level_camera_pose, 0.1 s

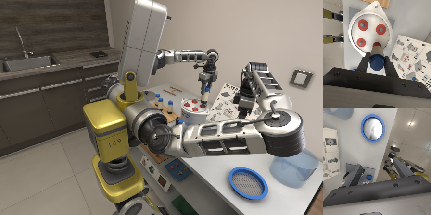R 330 415 582, 0 100 0, -44 0 -90, 88. L 272 462 939, -1 100 0, 79 1 62, 39. Base. Camera 767, 1 53 85, 100 -3 0
R582604396500600500456500410088 L568615485499600500579501562039 B500500500

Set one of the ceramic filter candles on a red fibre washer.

R582604395 L567616485500600500579500561000
